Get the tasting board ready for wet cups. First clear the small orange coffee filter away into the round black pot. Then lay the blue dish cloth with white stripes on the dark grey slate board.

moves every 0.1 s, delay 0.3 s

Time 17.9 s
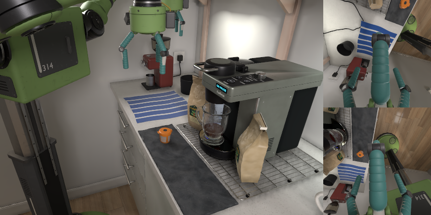C527 R493543391500600500460500408102e452501336 L511539492500600499460499408102e454490531

hold
L500501500
L500507502500499501500
L500516504e505512505
L499529505501498503500e509523510
L499541505502498504500e513533513
L498553502502498504500e517541513
L497561496502499504500e521550512
L496567488502501504500e524555509
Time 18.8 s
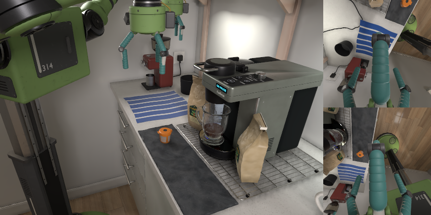C527 R493543391500600500460500408102e452501336 L511545493498600500462499408102e455493533

L494569478502503503500e528561504
L493568468502505501500e531564498
L492563458501507499500
L491556451500508497500
L490548447499509496500e530554481
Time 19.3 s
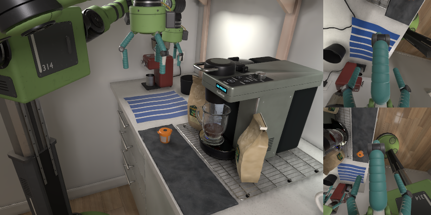C527 R493543391500600500460500408102e452501336 L509571490492600503462499408102e463513537

L489539447498509495500e527549478
L490529450497509494500e523538479
L491521457497507494500
L492514467497506495500
L494508478
